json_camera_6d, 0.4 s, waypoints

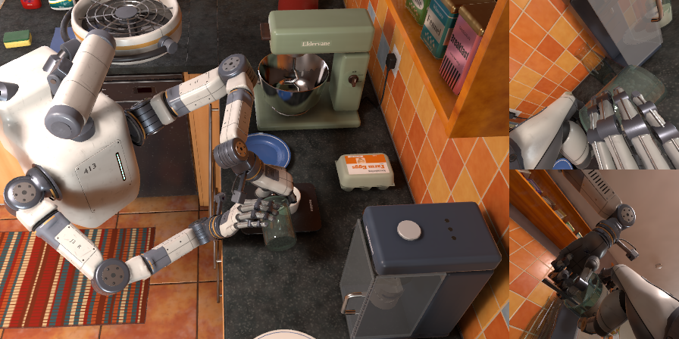R 47 117 1186, 97 14 -19, -7 -60 -80, 66, tips 17 6 124, 21 88 125, 4 88 125, -13 88 122, -28 83 109. L 56 91 1241, 2 59 80, -100 1 2, 0, tips 18 -36 106, 19 -56 108, 5 -35 98, -10 -35 92, -21 -40 52. Camera 1112, 1 -67 -75
{"right": {"position": [0.047, 0.117, 1.186], "rotation": [0.225, -0.789, 0.572, -0.067, -0.598, -0.799], "gripper": 0.066, "thumb": [0.017, 0.006, 0.124], "index": [0.021, 0.088, 0.125], "middle": [0.004, 0.088, 0.125], "ring": [-0.013, 0.088, 0.122], "little": [-0.028, 0.083, 0.109]}, "left": {"position": [0.056, 0.091, 1.241], "rotation": [-0.007, 0.804, -0.594, -1.000, 0.008, 0.024], "gripper": 0.000, "thumb": [0.018, -0.036, 0.106], "index": [0.019, -0.056, 0.108], "middle": [0.005, -0.035, 0.098], "ring": [-0.010, -0.035, 0.092], "little": [-0.021, -0.040, 0.052]}}

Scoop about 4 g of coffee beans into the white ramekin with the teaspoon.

{"right": {"position": [0.047, 0.116, 1.186], "rotation": [0.224, -0.788, 0.574, -0.068, -0.600, -0.797], "gripper": 0.052, "thumb": [0.017, 0.039, 0.119], "index": [0.021, 0.070, 0.124], "middle": [0.004, 0.079, 0.124], "ring": [-0.012, 0.084, 0.122], "little": [-0.028, 0.083, 0.109]}, "left": {"position": [0.056, 0.090, 1.241], "rotation": [-0.007, 0.804, -0.594, -1.000, 0.008, 0.024], "gripper": 0.000, "thumb": [0.018, -0.042, 0.103], "index": [0.020, -0.051, 0.106], "middle": [0.005, -0.036, 0.099], "ring": [-0.010, -0.035, 0.092], "little": [-0.021, -0.040, 0.053]}}
